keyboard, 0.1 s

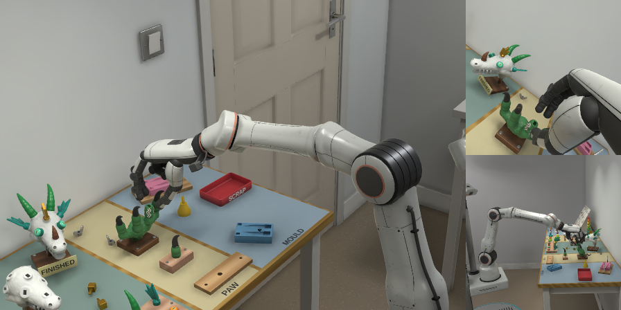R -235 871 1444, -33 94 7, -83 -32 45, 31, tips 22 41 176, 33 93 177, 9 93 177, -14 57 92, -31 55 83. Camera 1810, -2 47 88, 100 4 0

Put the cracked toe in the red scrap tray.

> a1 f4 z5
